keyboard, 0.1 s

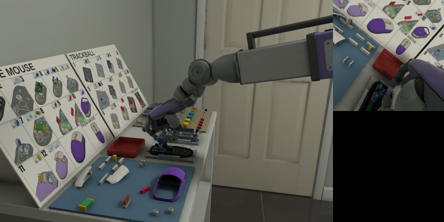R -12 334 804, 0 100 1, -96 0 29, 1, tips 18 32 103, 18 63 103, 7 32 69, -8 29 64, -17 31 56. Base. Camera 371, 0 29 96, 100 -1 0

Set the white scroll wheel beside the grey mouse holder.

> f1 x1
